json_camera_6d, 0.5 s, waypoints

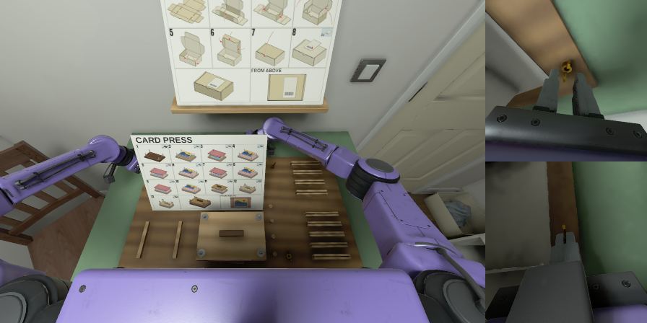R -35 -30 786, -71 41 58, -6 -85 53, 2. L -387 26 760, 20 31 93, -77 -53 35, 24. Base. Head 0 57. Camera 704, 0 -54 -84
{"right": {"position": [-0.035, -0.030, 0.786], "rotation": [-0.706, -0.338, -0.623, -0.064, -0.845, 0.530], "gripper": 0.002}, "left": {"position": [-0.387, 0.026, 0.760], "rotation": [-0.605, 0.784, -0.136, -0.771, -0.535, 0.346], "gripper": 0.024}, "base": [0.000, 0.000, 0.000], "head": [0.001, 1.000]}

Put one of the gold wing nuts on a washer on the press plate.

{"right": {"position": [0.095, 0.030, 0.725], "rotation": [-0.583, -0.017, -0.812, -0.602, -0.663, 0.445], "gripper": 0.000}, "left": {"position": [-0.387, 0.026, 0.760], "rotation": [-0.606, 0.784, -0.136, -0.771, -0.535, 0.346], "gripper": 0.024}, "base": [0.000, 0.000, 0.000], "head": [0.002, 1.000]}
